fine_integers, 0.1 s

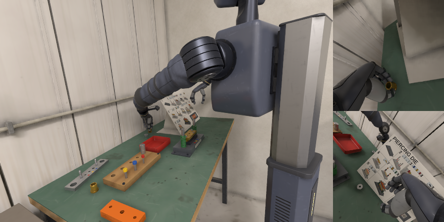R 500 -252 1013, 0 -1 -100, 77 64 0, 39, tips 15 20 124, 21 74 125, 4 74 126, -12 75 122, -28 76 109. L 715 38 846, 1 0 -100, -70 72 0, 18, tips 15 -29 125, 21 -62 125, 4 -62 126, -13 -64 121, -27 -68 110. Base. Camera -240 598 1206, 78 -59 -21, -62 -78 -8
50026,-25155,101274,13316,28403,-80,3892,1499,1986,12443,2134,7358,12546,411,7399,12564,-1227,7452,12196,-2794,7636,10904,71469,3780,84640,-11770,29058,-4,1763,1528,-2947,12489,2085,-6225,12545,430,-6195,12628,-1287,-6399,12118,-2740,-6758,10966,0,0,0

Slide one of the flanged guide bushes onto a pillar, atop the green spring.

50022,-25153,101277,13314,28401,-81,3889,1486,1998,12443,2132,7363,12543,413,7405,12560,-1222,7420,12187,-2789,7654,10903,71460,3794,84622,-11771,29059,-2,298,1525,-3069,12465,2083,-5852,12534,436,-6137,12539,-1287,-5800,12118,-2739,-6010,10966,-15,-1,0
